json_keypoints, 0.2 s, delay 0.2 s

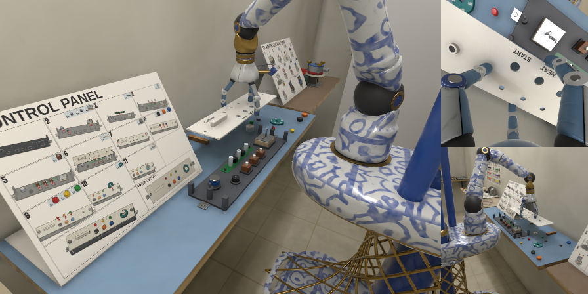R 446 -23 125, 1 -13 -99, 0 99 -13, 107, tips 0 -51 147, 60 28 148, -61 29 148. Base. Camera 72 783 433, 44 -76 -48, -86 -51 3
{"arm": {"points": [444.2, -7.4, 243.6, 445.8, -86.0, 132.8, 445.8, 40.1, 116.4], "thumb": [0.0, -50.8, 146.8], "index": [59.9, 28.3, 147.6], "middle": [-61.0, 29.4, 147.8]}, "base": [0.0, 0.0, 0.000]}

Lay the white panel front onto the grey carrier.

{"arm": {"points": [384.5, 41.7, 242.9, 384.2, -30.3, 131.6, 385.1, 81.3, 116.4], "thumb": [0.0, -50.5, 146.8], "index": [44.7, 26.1, 148.4], "middle": [-45.9, 26.8, 149.0]}, "base": [0.1, 0.0, 0.000]}
